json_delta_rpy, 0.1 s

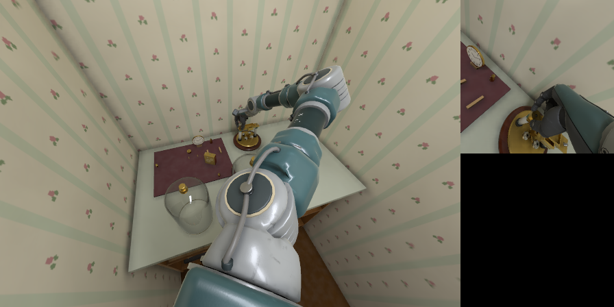R 228 -758 137, 1 1 -100, 71 -70 0, 6, tips 12 31 125, 23 59 124, 7 44 69, -10 41 62, -22 40 56. Base. Head -73 49. Camera 74 -81 698, 20 -63 -75, -95 -30 0

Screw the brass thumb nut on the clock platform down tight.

{"arm": {"grip": 0.00}}
